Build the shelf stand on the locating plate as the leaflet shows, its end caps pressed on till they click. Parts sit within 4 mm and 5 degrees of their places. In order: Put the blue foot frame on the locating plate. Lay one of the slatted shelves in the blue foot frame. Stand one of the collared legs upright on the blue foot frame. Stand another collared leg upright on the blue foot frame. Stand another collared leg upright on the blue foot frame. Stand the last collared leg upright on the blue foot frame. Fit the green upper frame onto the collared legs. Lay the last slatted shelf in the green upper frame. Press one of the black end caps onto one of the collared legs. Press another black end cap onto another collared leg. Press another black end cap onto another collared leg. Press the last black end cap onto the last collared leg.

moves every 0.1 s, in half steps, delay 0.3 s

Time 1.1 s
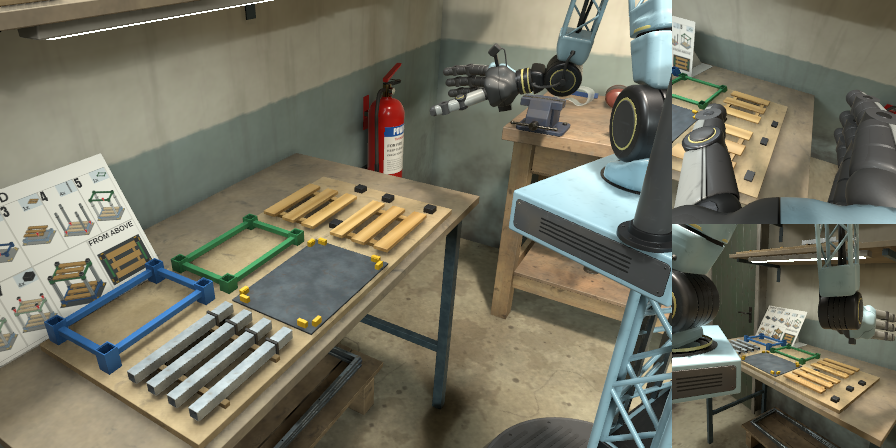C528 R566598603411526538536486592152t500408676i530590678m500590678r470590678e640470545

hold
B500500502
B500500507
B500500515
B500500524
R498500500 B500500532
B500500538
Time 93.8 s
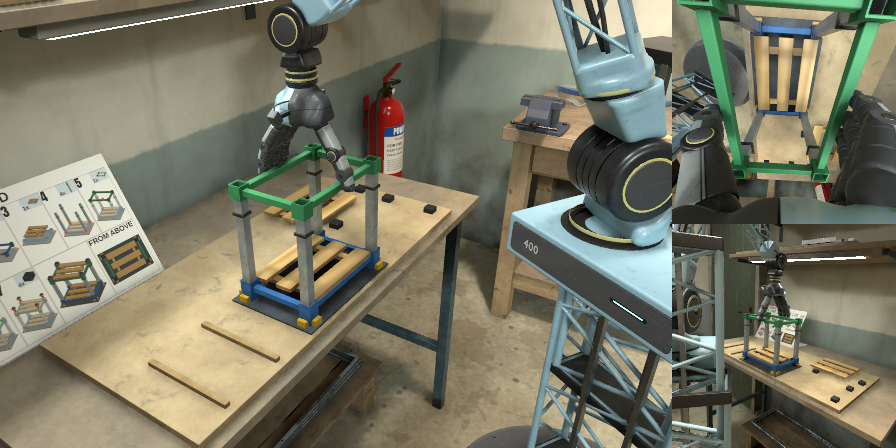C528 R482610508501600500416501555152t500406675i530589677m500589677r470589677e564476460

R500508500
R500508500
R500508500
R500510500
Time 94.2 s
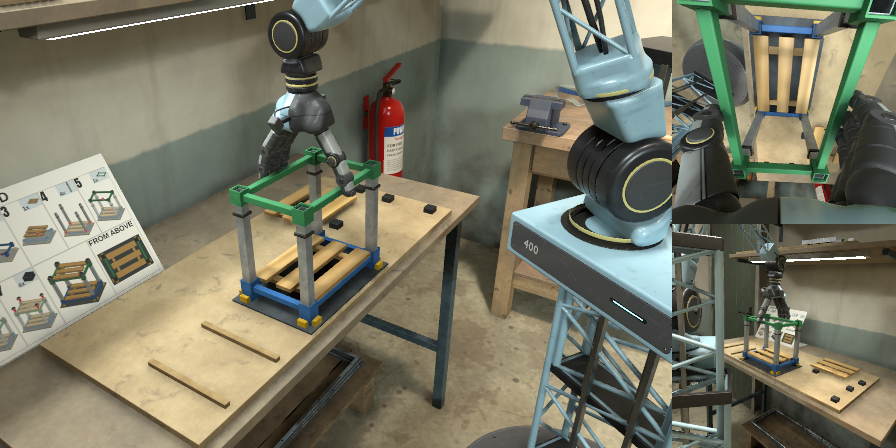C528 R482612508501600500416501555152t500406675i530589677m500589677r470589677e562477460

R500510500
R502508498
R500508498
R500508500
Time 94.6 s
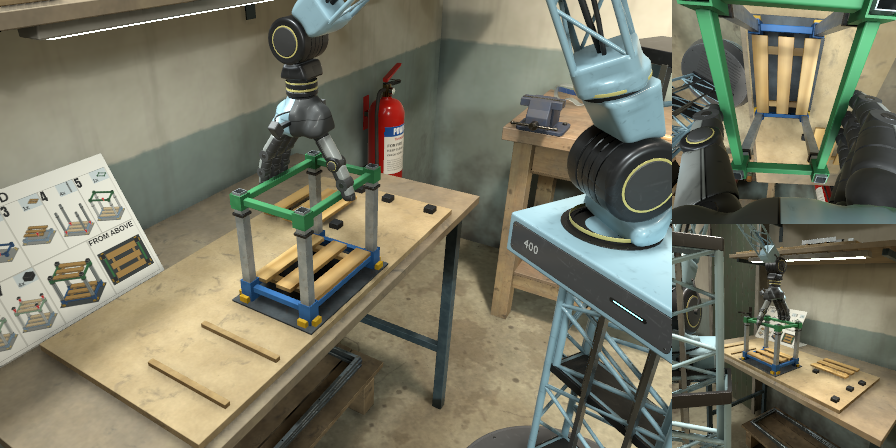C528 R482615508501600500416501555152t500406675i530589677m500589677r470589677e560477460

R500506500
R500498500
hold
R500498500m500481505r500489503
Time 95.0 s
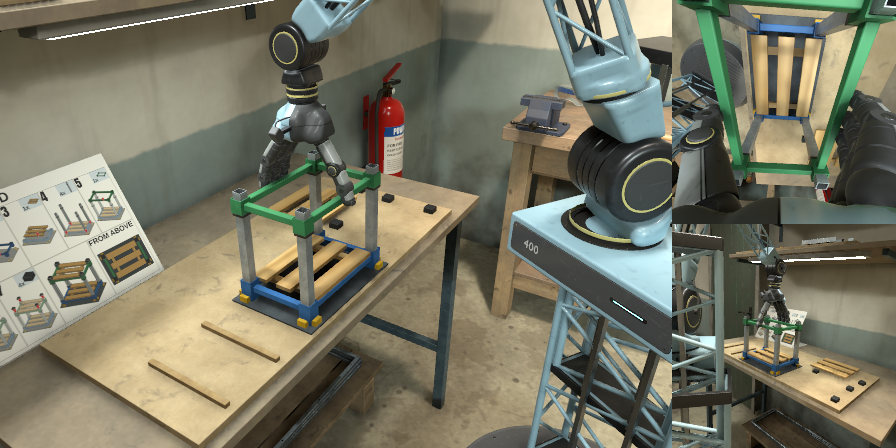C528 R482617507501600500416501555152t500406675i530589677m500589677r470589677e560478460

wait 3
R502500500t500531509i500484505m500484505r500491503
Rt500512505i500494502m500493502r500496501
Rt500499500i500500501m500500501r500501500
Ri500501500m500501500
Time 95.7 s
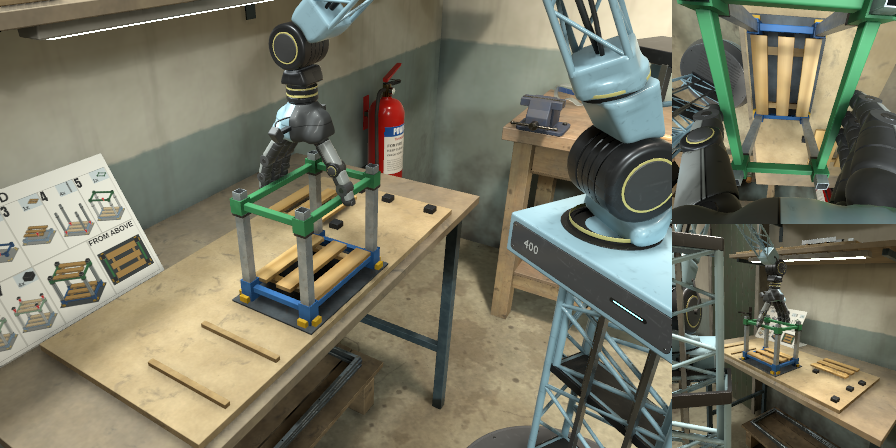C528 R482617507501600499416501555152t500406675i530589677m500589677r470589677e560478460

hold
Rt500500499i500500501m500500501r500501500
Rt500499499i500502500m500502500r500502500
Rt500495496i500506497m500506497r500507497
Rt500493495i500507496m500508496r500507497
Rt500496497i500505497m500506497
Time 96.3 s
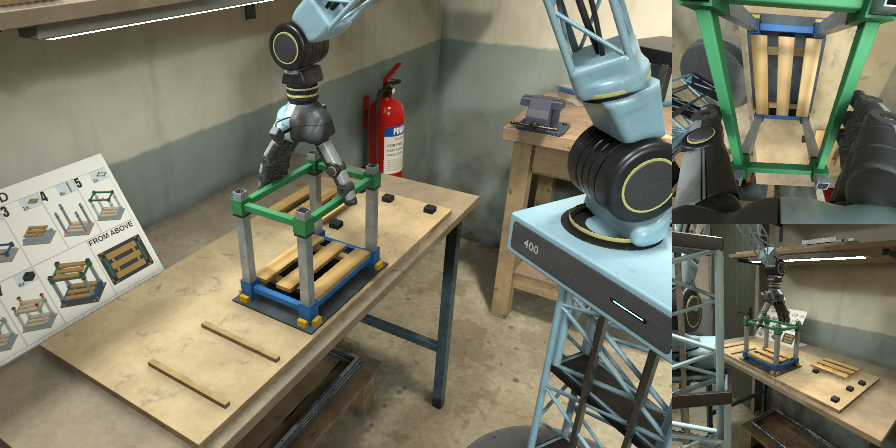C528 R482617507501600500416501555152t500403673i530592677m500592677r470592677e560478460

Rt500499500m500502499r500502499
hold
Rt500502501
R500492500t500502501
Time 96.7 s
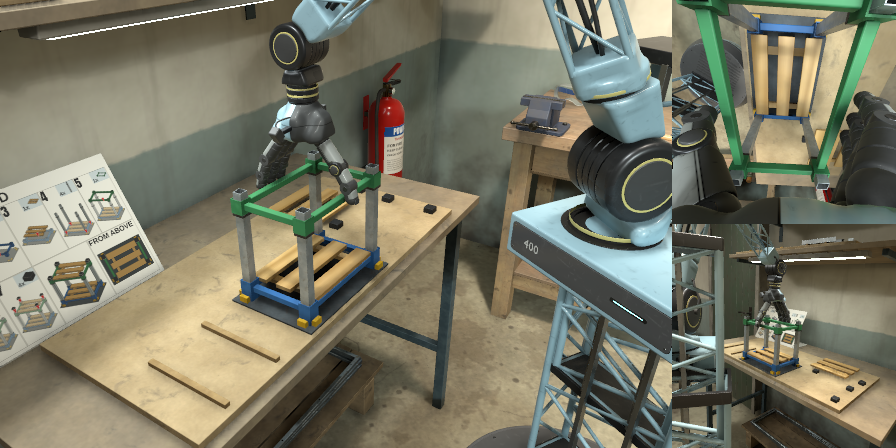C528 R482617507501600500416501555152t500398670i530598674m500599674r470598674e560478460

R500484500
R500470500
R500460500
R500466500
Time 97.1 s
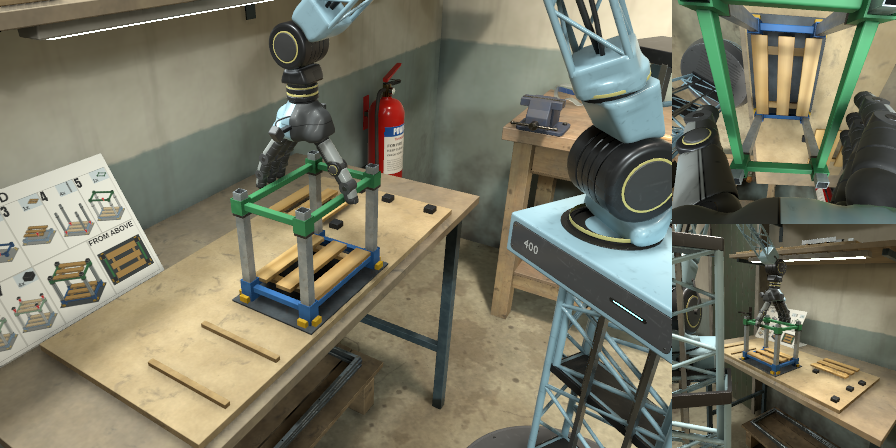C528 R482615507501600500416501555152t500400671i530598674m500598674r470598674e561477460

hold
hold
hold
R503494510502500502500i500498501m500498501r500499501
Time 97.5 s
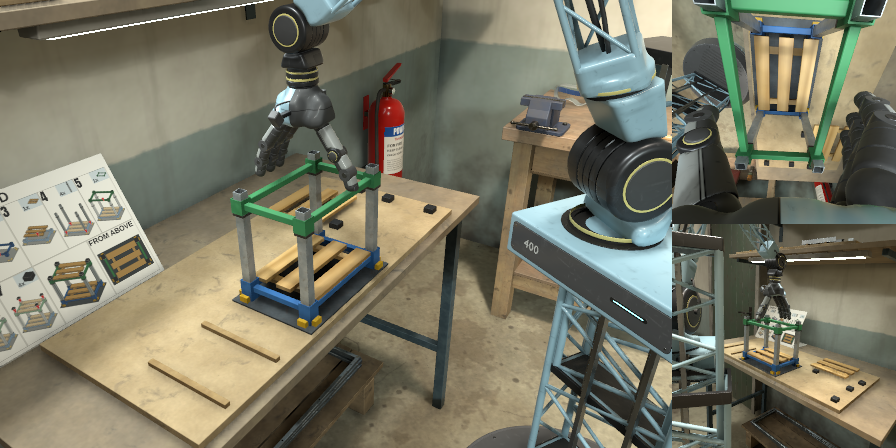C528 R482609507501600500416501555152t500400671i530598674m500598674r470598674e564476460

R507488525503498504500t500504503i500495503m500494503r500495503
R511482542505496509500t500507504i500491504m500491504r500492504
R513476558506496513500t500511504i500489503m500489503r500489503
R516470581512496518500t500512503i500488502m500489502r500488502
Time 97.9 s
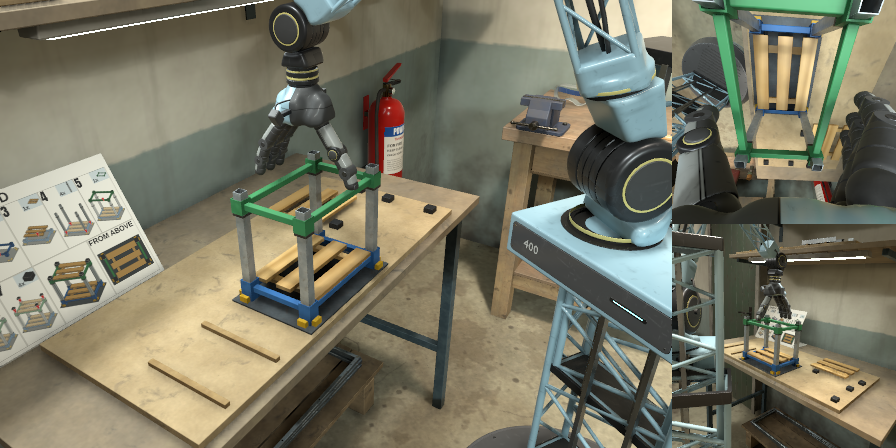C528 R482608510500600501416499554152t500400672i530597675m500596675r470597675e566475460

R519470599516494520500i500491501m500490501r500490501
R519482615515494522500t500502500i500491500m500491500r500491500
R514498625516496520500t500500499i500491500m500490500r500491500
R507522622512500514500t500503500i500490500m500489500r500490500
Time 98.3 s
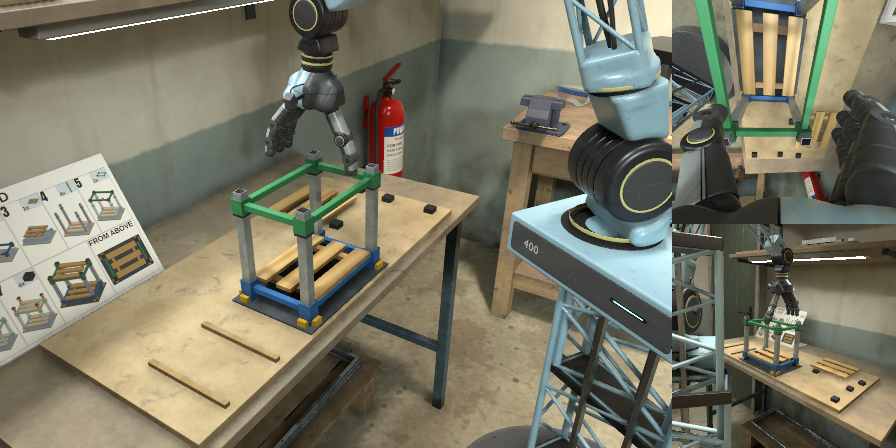C528 R485602526488599508415485551146t500413676i530583678m500583678r470583678e573472464

R500546613509502507500t500507500i500489500m500489500r500489500
R495566604504502501500t500510500i500490500m500491500r500490500
R493578600501504496500t500511500i500495500m500496500r500496500
R492586594495504491500t500511500i500496500m500497500r500496500
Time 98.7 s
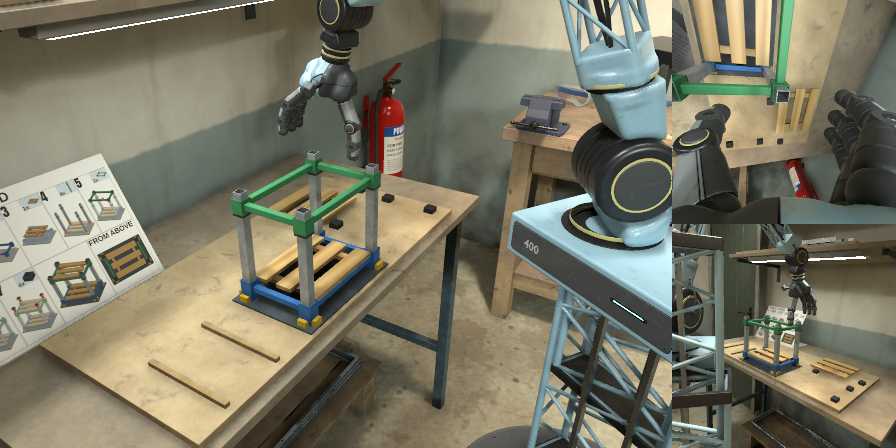C528 R487606551477596516417473548131t500415676i530571678m500570679r470571678e569474472

R492586590492504487500t500511500
R493586586488504484500t500501500m500499500r500499500
R495586582488504484500t500508501i500494500m500494500r500494500
R497588574488504486500t500501500i500499500m500499500r500499500
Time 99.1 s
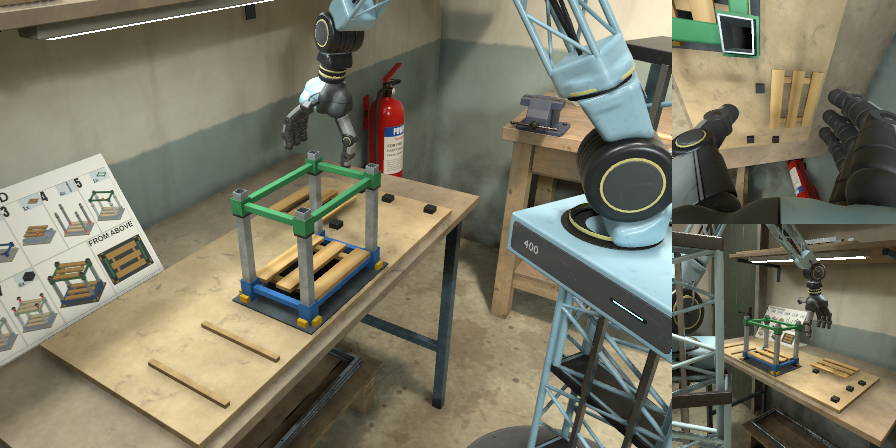C528 R485623571484598513416480551113t500428676i530565678m500565678r470565678e550486487

R498592566490504487500t500505499
R500586550491502489500r500502500e444580557
R500572530495502493500i500502500
R500550514i500501500
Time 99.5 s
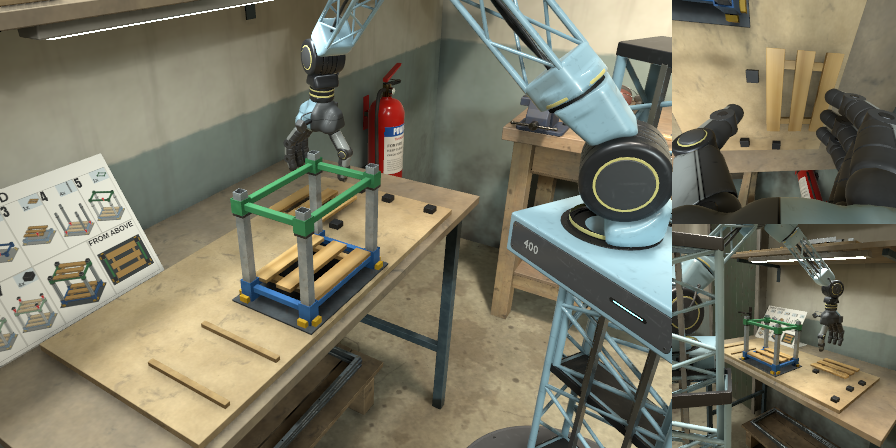C528 R484641587496600504416495554107t500432677i530562678m500562678r470563678e534504504

R501532504500500500500
R500518500
hold
hold
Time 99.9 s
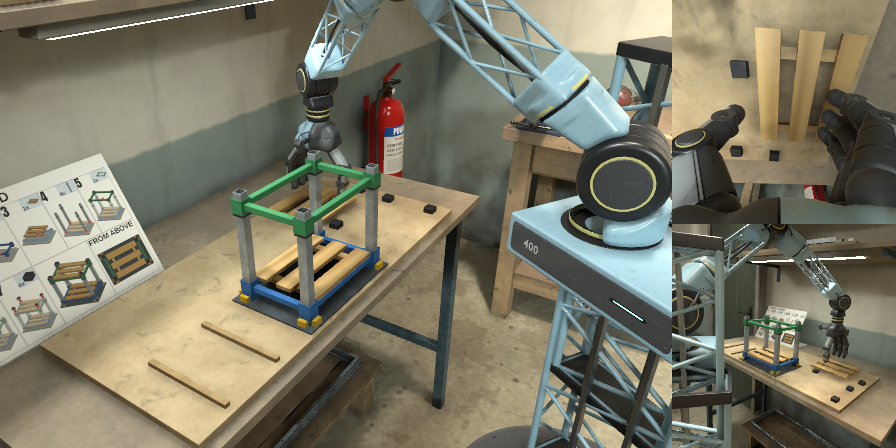C528 R484653591499600501417499555106t500434676i530564678m500563678r470563678e528514510

hold
R500500500
hold
hold
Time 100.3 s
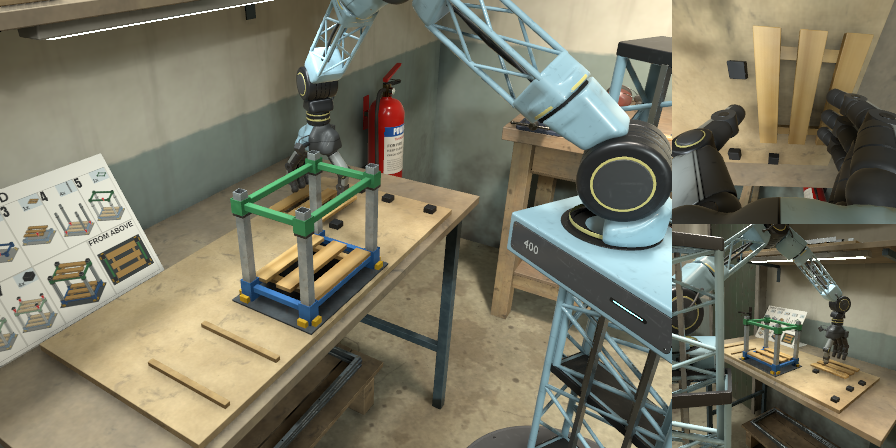C528 R484654591499600501416499555106t500434676i530564678m500563678r470563678e528514511

hold
R500514500
R500530500
R500544500
R500548502
R500544500
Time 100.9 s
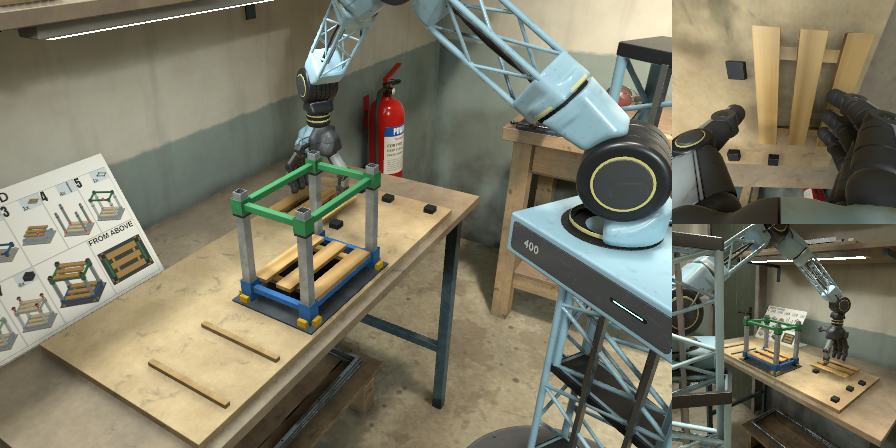C528 R484657591499600501416499555106t500434676i530564678m500563678r470563678e527516512

R500536500
R500524500
R500516500
Rm500501500
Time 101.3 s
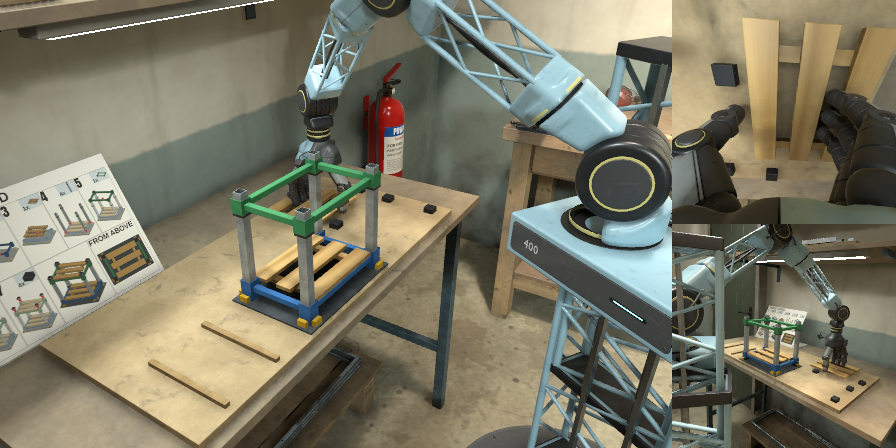C528 R484666592500600501416499555106t500434676i530564678m500563678r470563678e524521514

hold
hold
Rt500504500i500497500m500497500r500497500
Rt500505500i500495500m500494500r500495500
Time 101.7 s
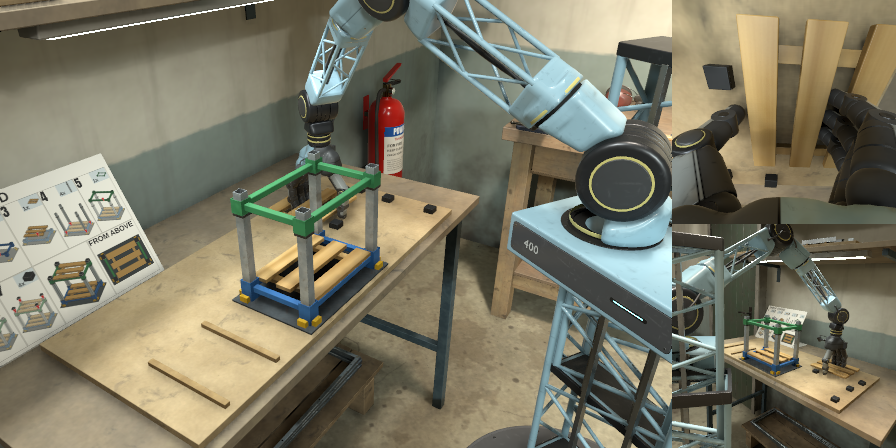C528 R484668592499600501417499555106t500434676i530563678m500563678r470563678e524522515

Rt500505500m500491500
Ri500495500m500496500r500495500
Rt500498500i500499500m500501500r500501500
Rt500509501i500495500m500496500r500496500
Rt500520500i500490500m500490500r500490500
Rt500529498i500484500m500485500r500485500
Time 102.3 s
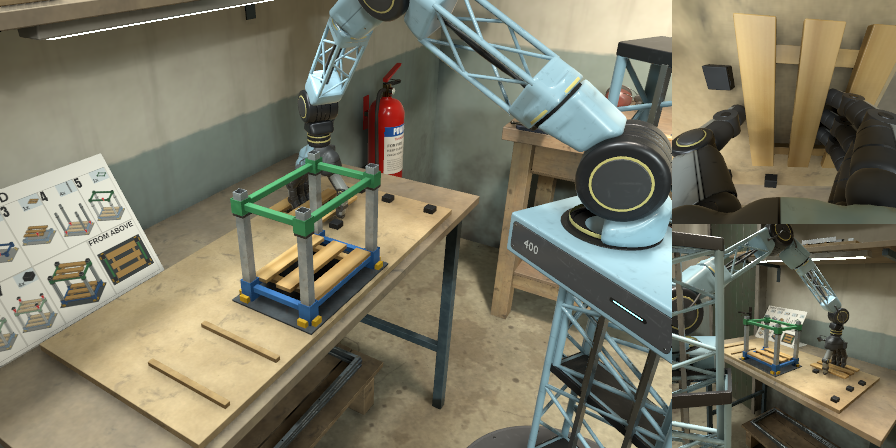C528 R484668592499600501417499555099t500437676i530560678m500560678r470559678e524522515

R500496500m500485500r500485500
R500486498t500528497i500482499m500482499r500482499
R500472498t500529497r500483499
R500456498502502500500t500529497
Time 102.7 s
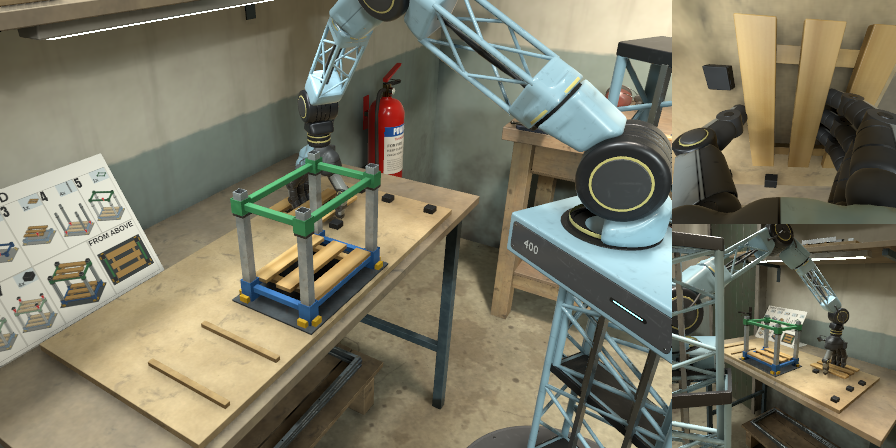C528 R484668592499600501417499555095t500440676i530559678m500558678r470558678e524522515

R501438496502502502500t500528497i500484499m500485499r500485499
R497418492503504506500t500527498i500485500
R496400483505506511500t500525498i500486500m500486500r500486500
R493386473508508515500m500487500r500487500e548418440
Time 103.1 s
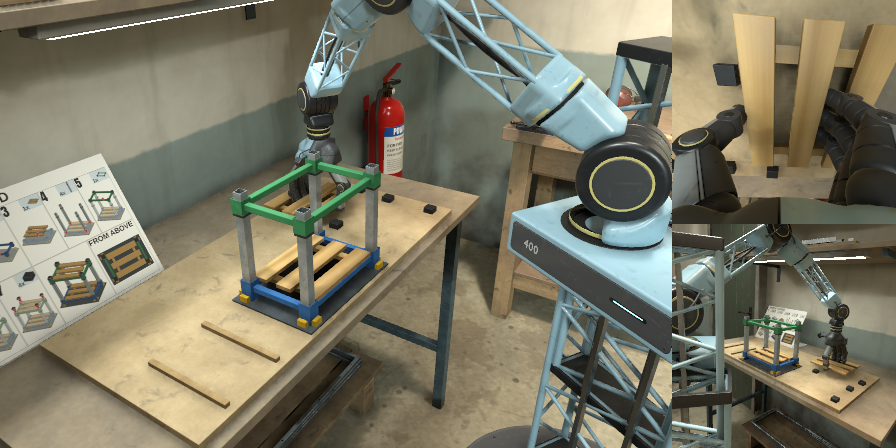C528 R484660591499600502417498556095t500439676i530558678m500558678r470557678e526517512

R491382463510510519500t500524498
R490382454509512521500
R492386451509512521500
R493388445509510521500
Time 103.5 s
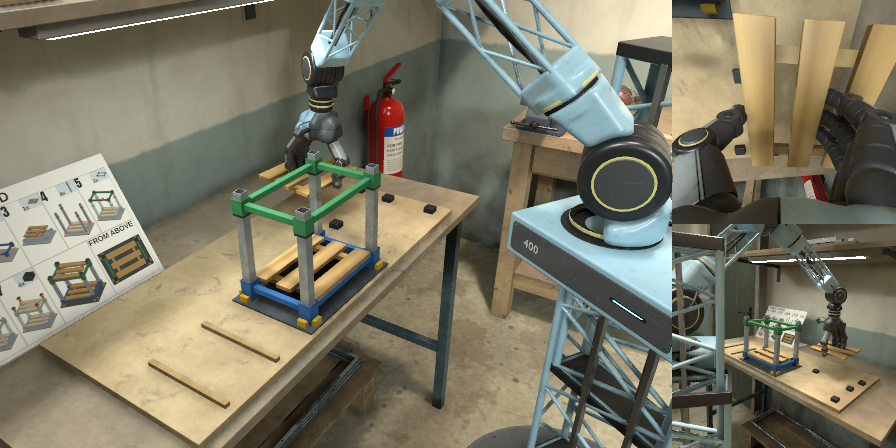C528 R482638586488599507421486560095t500439676i530558678m500558678r470558678e537500501

R494392435509510521500
R498398425508508519500
R501412415504504515500
R504428406
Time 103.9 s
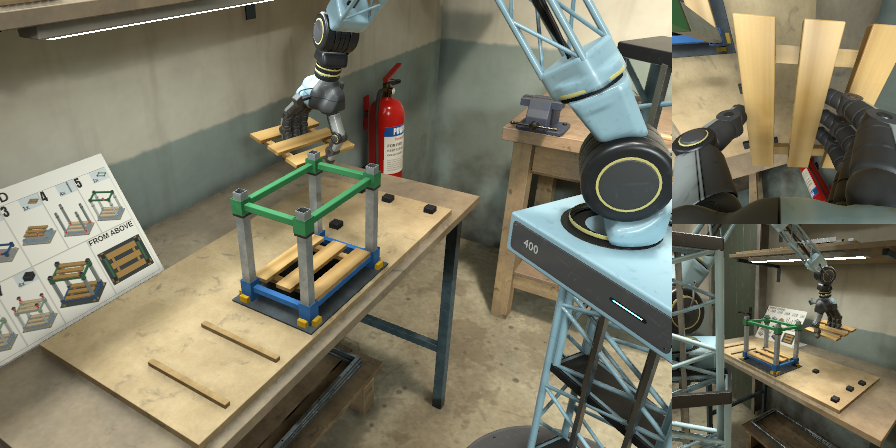C528 R481614575473595516430470564095t500439676i530558678m500558678r470558678e554483486

R507448398498498500500
R510466390495494493500
R513482387494490485500
R513496383491490479500
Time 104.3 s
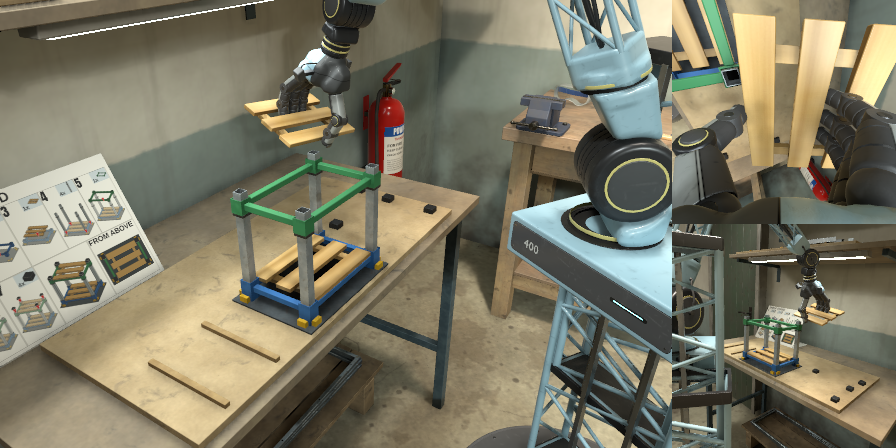C528 R482598555467593518433464565095t500439676i530558678m500558678r470558678e572473472

R512508378489488474500
R512516378489488472500
R513520385489488472500
R512524395489490474500
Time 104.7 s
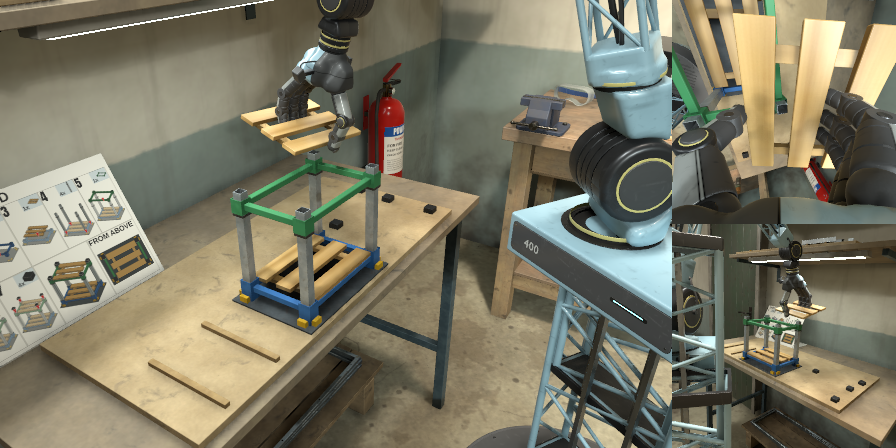C528 R485597531478597511425476562095t500439676i530558678m500558678r470558678e580470465

R509526414491492479500
R506524436492492483500
R503522458493494489500
R503520478495498493500
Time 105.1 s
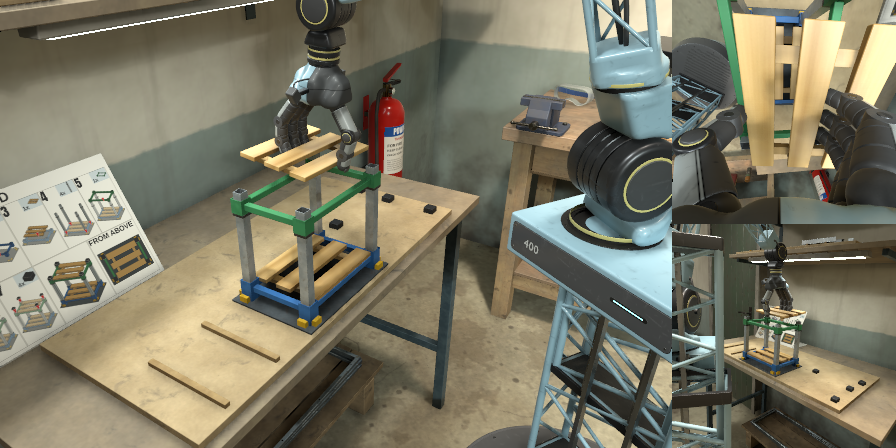C528 R488602509494600504418493557095t500439676i530558678m500558678r470558678e578471461

R501516490
hold
hold
hold
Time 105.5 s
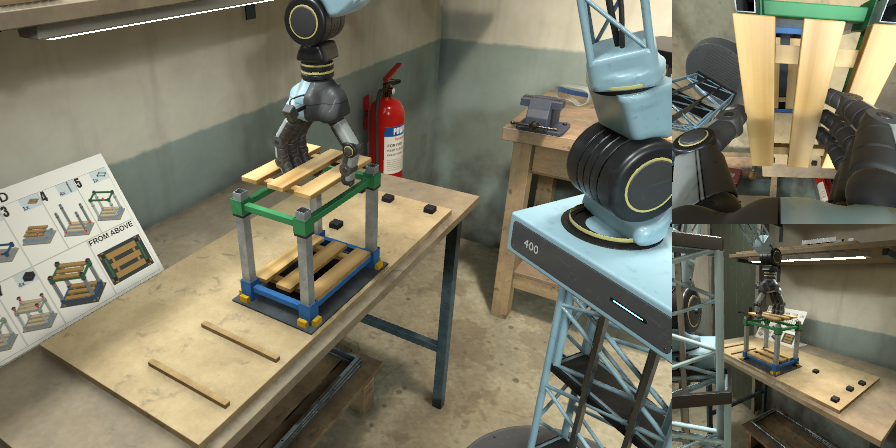C528 R489606503500600500417500555095t500439676i530558678m500558678r470558678e574472460

hold
R500500500
hold
hold
hold
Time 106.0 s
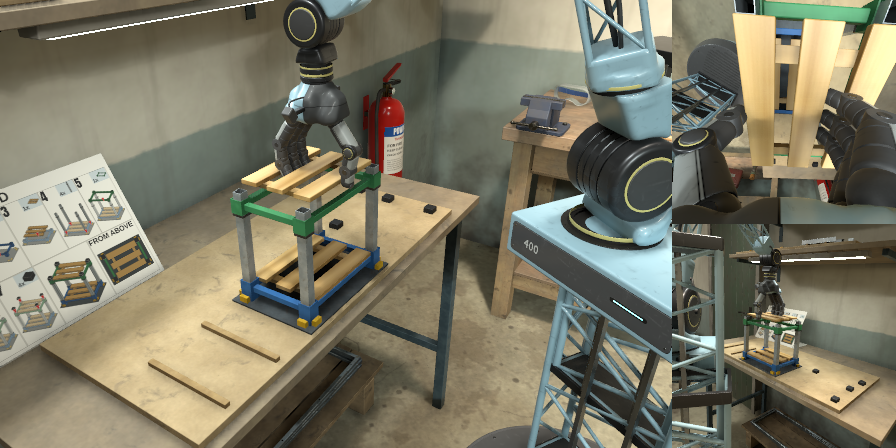C528 R489606502500600500417500555095t500439676i530558678m500558678r470558678e574472460

R500500502
R500504502502498502500
R500510502
R502510500
R502510500
R500510500
R500512500
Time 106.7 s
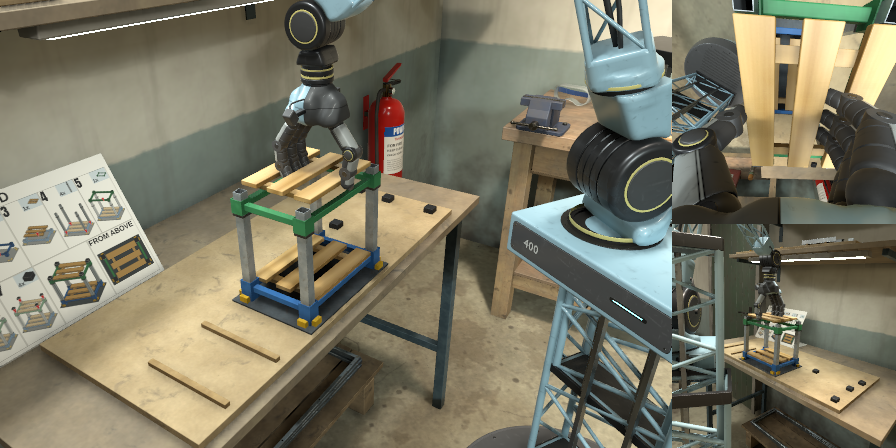C528 R489608503499600501416499555095t500439676i530558678m500558678r470558678e573472460

R500512500
R502512500
R502510500
R500510500
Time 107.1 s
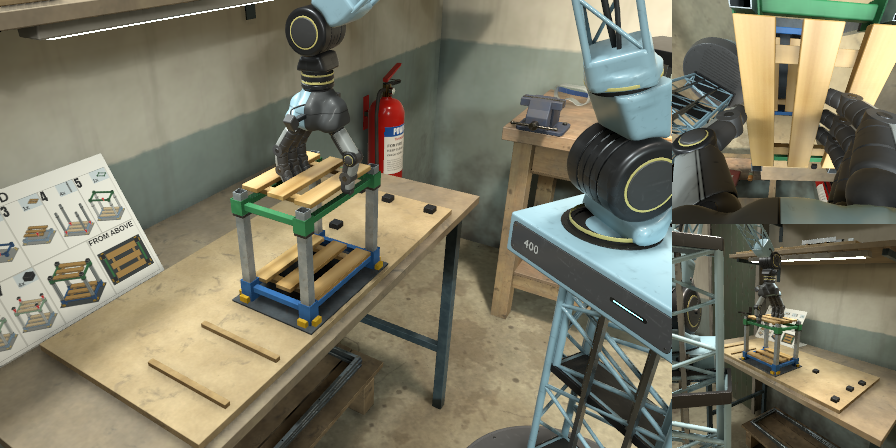C528 R489610503499600501416499554095t500439676i530558678m500558678r470558678e572473460

R500510502
R500510500
R500510500
R500508500
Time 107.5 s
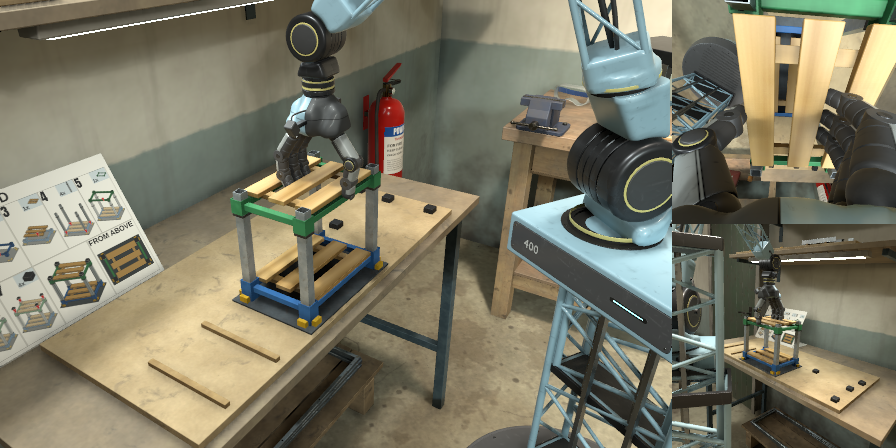C528 R489613503500600501416499555095t500439676i530558678m500558678r470558678e570473460

R500504500
R500500500
hold
hold
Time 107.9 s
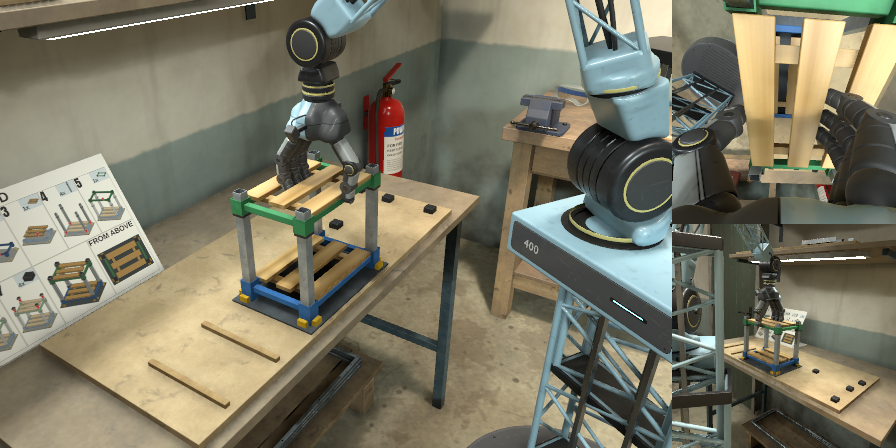C528 R489614503499600501416499555095t500439676i530558678m500558678r470558678e569474460

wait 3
R500500500500500500500t500512500i500493500m500494500r500494500
Rt500500499i500499500m500499500r500499500
Rt500499500i500501500m500501500r500501500
hold
Rt500500501i500502500m500502500r500501500
Rr500502500
Rt500498500i500503500m500503500r500503500
Ri500503500m500504500r500503500
Ri500503500r500503500
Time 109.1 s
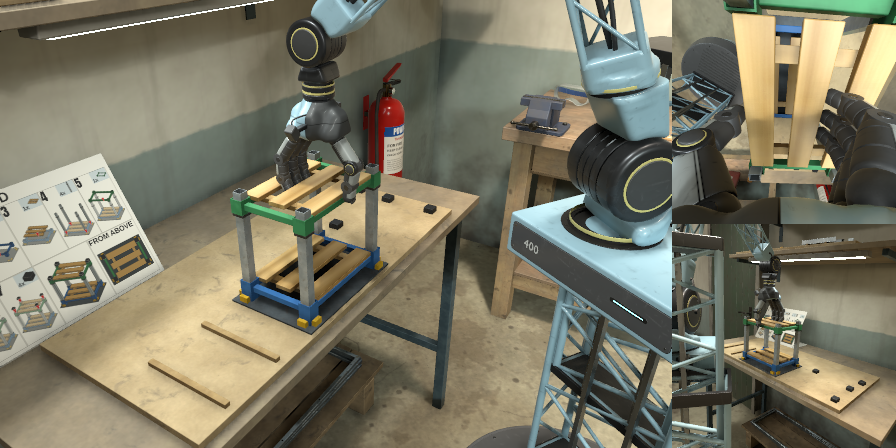C528 R489614503499600501416499555099t500437676i530559678m500559678r470559678e569474460

Rt500499500i500503500
R502496498m500502500r500502500
R502488498
R502474498i500501500r500501500
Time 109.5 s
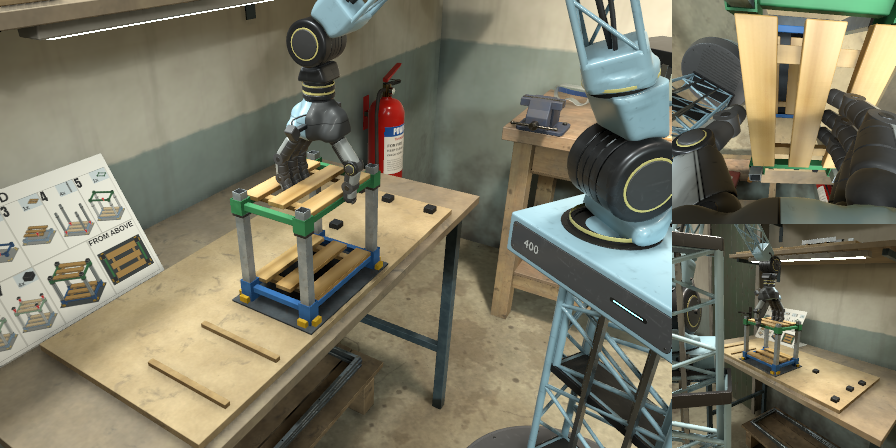C528 R489614503499600501416499555103t500435676i530562678m500562678r470562678e569474460

R502460498i500499500m500499500r500499500
R502462500
Rt500501500i500498500
hold
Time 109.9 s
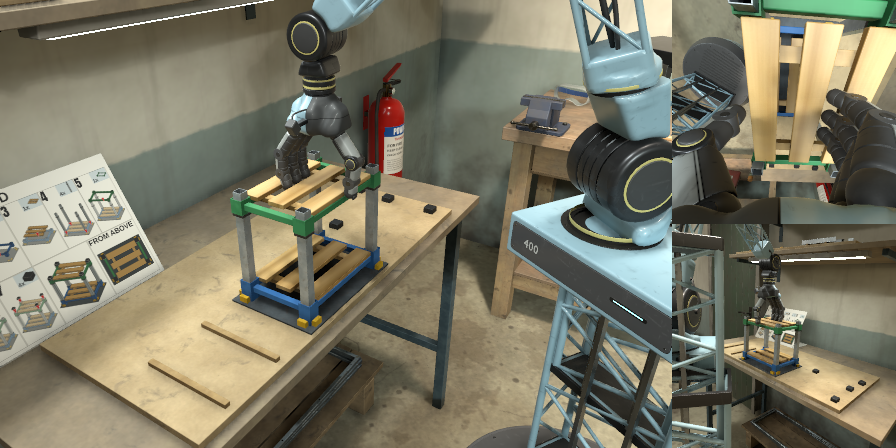C528 R489609502499600501416499555105t500435676i530564678m500563678r470563678e573472460

R498502500
hold
Rt500499500i500503500m500501500r500503500
Rt500492502i500520499m500508501r500519499
